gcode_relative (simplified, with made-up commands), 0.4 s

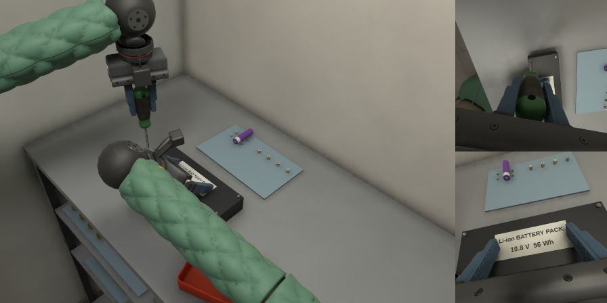R 826 -86 56, 61 -44 -65, -59 -81 0, 100. L 874 24 194, 0 0 -100, 50 -86 0, 32. Base. Camera 208 -237 698, 74 8 -67, 14 -99 4

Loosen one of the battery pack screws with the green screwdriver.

T1 G91 G1 X0.1 Y-0.4 Z-0.1
T2 G91 G1 X-2.3 Y0.7 Z0.1 A-0.1 B0.2 C50.0 S0.2
